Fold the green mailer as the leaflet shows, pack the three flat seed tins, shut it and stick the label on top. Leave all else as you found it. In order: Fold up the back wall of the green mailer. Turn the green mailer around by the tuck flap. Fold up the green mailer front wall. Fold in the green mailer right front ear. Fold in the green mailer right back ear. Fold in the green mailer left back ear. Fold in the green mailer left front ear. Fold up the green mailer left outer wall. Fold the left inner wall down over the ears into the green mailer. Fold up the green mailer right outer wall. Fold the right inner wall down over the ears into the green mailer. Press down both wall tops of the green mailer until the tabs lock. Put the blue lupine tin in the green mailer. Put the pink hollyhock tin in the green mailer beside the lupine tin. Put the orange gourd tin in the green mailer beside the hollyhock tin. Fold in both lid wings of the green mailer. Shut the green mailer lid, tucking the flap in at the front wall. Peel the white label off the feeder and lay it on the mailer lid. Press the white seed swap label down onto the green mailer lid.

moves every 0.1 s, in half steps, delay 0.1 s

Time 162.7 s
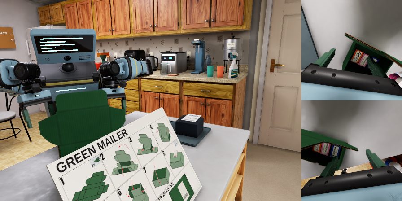C514 R387571447520597485438501421084e303526478 L455577481504598480412494453098e489531559

L531482498495564491500e515498522
L531482498493562491500
L527482498493558491500
L518490499496536494500
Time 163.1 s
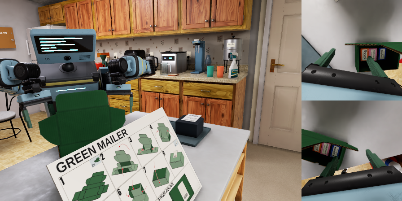C514 R387571447520597485438501421084e303525478 L461573480499597475400498498098e493531564

hold
hold
hold
R513498484500490500500 L503500477503510499500
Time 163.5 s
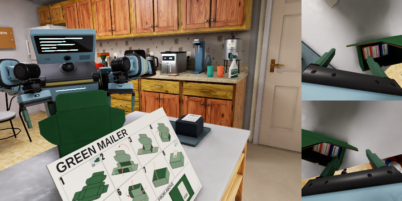C514 R386571447520597485438501421084e303525478 L462572480499597474400499503098e493532564

R527498472500482500500 L503500458504520500500
R530500480 L492502462503514499500
R527500498500496500460 L482502481501504498460
R517498507500498500460 L483498495500500500460
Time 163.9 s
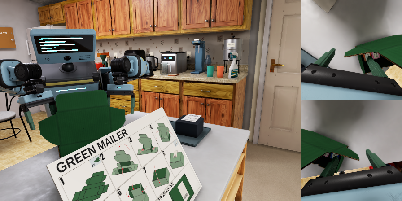C514 R392571444521597487445501416079e309527478 L461573473497597477401500512098e488532557

R505498504500500500461 L494498499500500500460
hold
L500502500
L500500500500500500460
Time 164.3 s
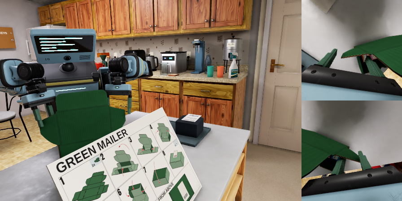C514 R393571444521597488445501416040e310527478 L460572473497597477401500512073e488532557

L500500500500500500467
hold
hold
hold
